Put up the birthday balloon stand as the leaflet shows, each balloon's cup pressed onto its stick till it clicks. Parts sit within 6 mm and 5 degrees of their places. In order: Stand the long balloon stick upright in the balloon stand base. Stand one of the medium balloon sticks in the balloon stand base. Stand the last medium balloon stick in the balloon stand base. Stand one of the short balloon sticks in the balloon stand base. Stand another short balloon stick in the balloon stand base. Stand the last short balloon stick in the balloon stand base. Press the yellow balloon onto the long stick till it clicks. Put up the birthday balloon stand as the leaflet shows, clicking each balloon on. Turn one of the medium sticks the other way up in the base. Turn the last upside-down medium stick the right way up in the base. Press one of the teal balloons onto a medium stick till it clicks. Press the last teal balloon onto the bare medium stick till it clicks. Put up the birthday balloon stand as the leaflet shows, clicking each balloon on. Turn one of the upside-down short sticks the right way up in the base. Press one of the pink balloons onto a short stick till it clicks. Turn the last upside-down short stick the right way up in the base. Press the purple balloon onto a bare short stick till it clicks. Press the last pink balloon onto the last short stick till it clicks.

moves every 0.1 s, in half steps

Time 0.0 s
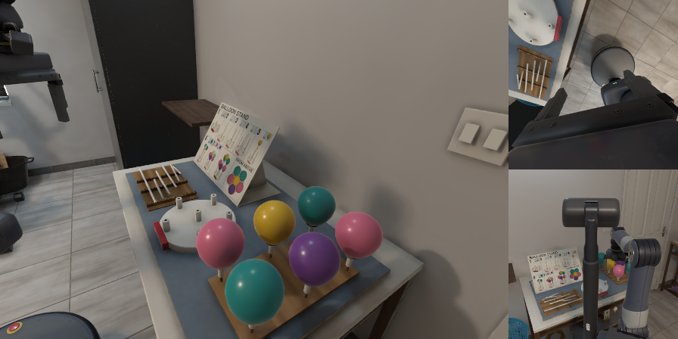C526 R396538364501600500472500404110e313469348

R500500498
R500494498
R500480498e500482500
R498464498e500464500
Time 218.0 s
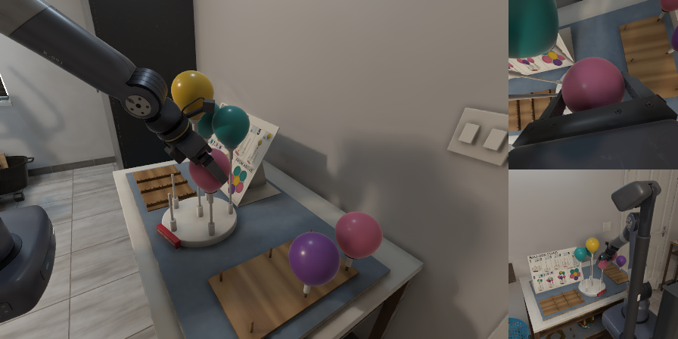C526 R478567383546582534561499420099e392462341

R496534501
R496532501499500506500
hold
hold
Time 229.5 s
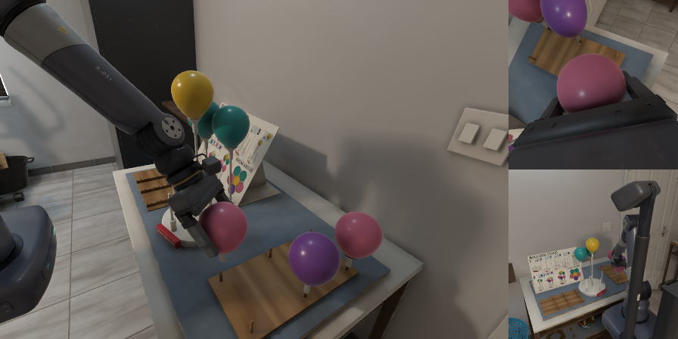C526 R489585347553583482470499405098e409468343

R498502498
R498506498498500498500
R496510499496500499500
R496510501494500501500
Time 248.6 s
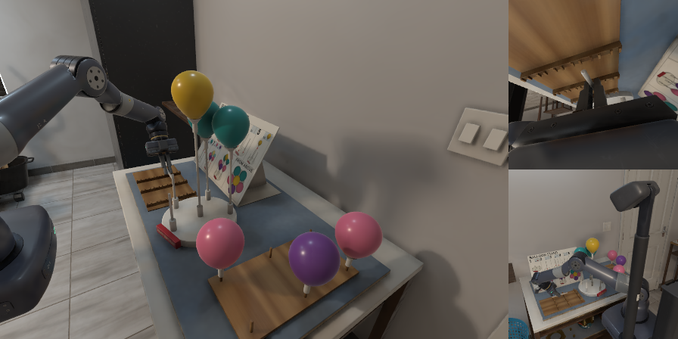C526 R422610460530584454585499553006e388520416

R516450479534500520500
R519458470543500524500
R521462459554502528500
R522460455560504527500
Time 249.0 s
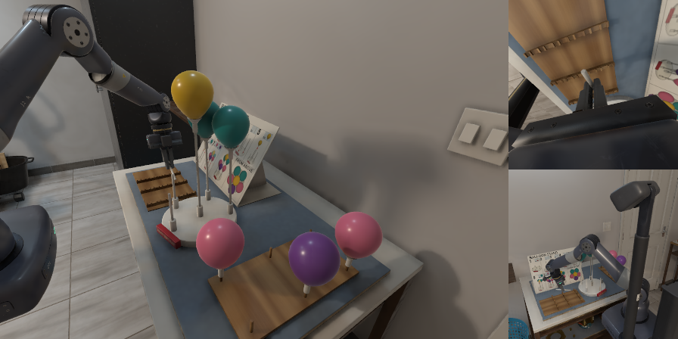C526 R427601453513598486585496552006e394495401

R523458451562506525500
R523458449563506521500
R523456449562510515500
R524452446557516510500
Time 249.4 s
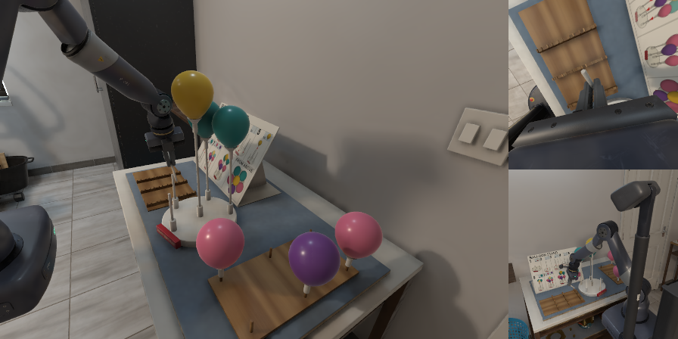C526 R431593444501596526589487544006e398476378

R528454446550520505500
R531456447543522500500
R533456449540524496500
R536454444538530495500
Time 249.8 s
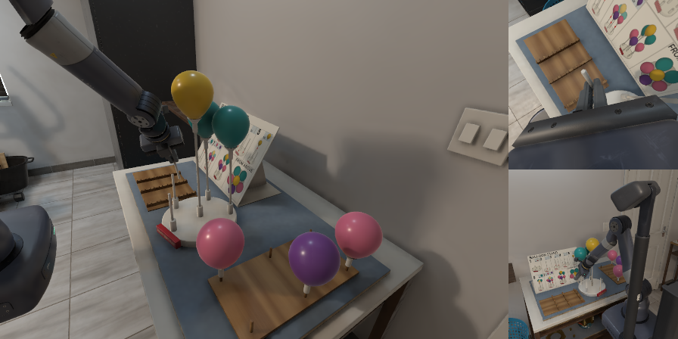C526 R439582431509580559595475519006e397468361

R541454439536534495500
R545456428534538496500
R548466407531542500500
R547480393525546505500
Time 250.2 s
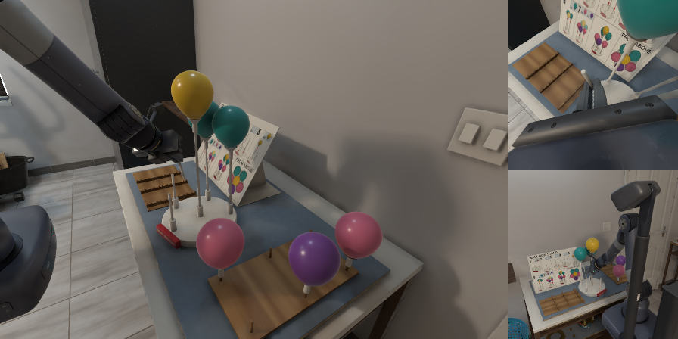C526 R449574413529565570595474485006e395464349

R552496386522548510500
R556512390519546515500
R566522400516544519500
R572526417514542520500
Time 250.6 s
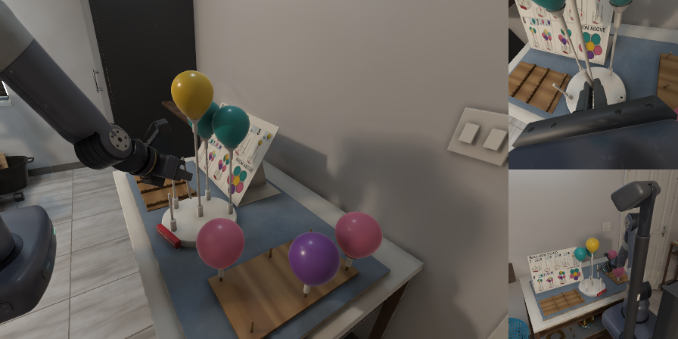C526 R460576392544560567588486455006e400464342

R569526434511536516500
R558528454509528513500
R548528473506520509500
R535528489503514506500
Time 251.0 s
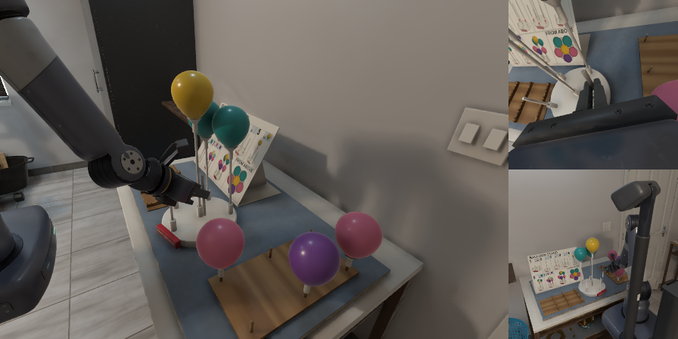C526 R473583381552560561576499435006e410469340

R523526502
R512518508
R505508505
R500502500
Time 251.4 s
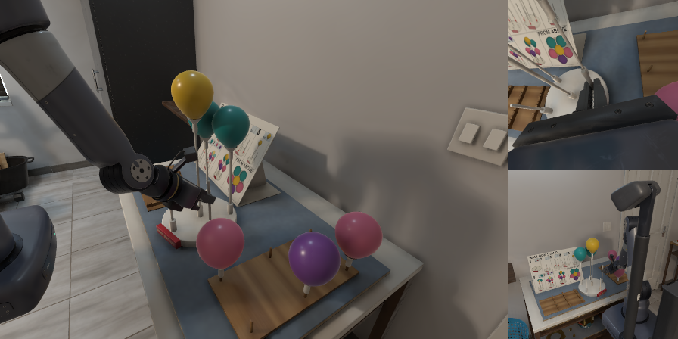C526 R476587382553561560575500434006e415472341

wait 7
R498500500
hold
hold
R500498500
hold
hold
R500504500
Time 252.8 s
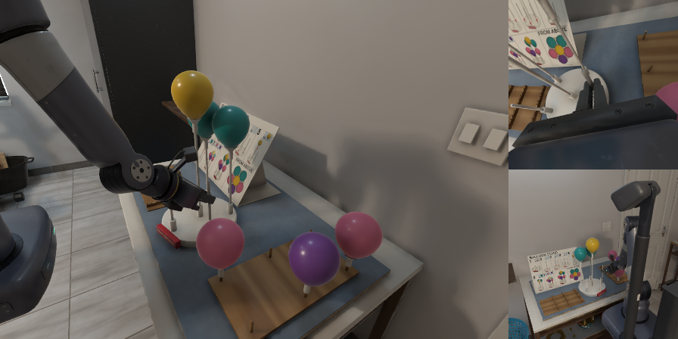C526 R476586383552561560575500434006e415472342

R500508500
R498510500500500502500
R498510500
R500510500
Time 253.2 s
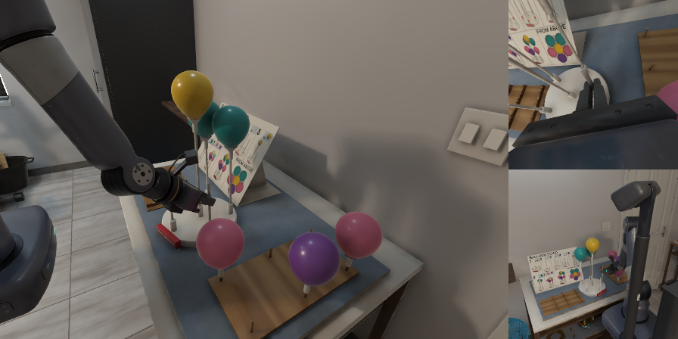C526 R476589383552561560575500434006e417473342

R500510500
R500508500
R502504502
R502502502
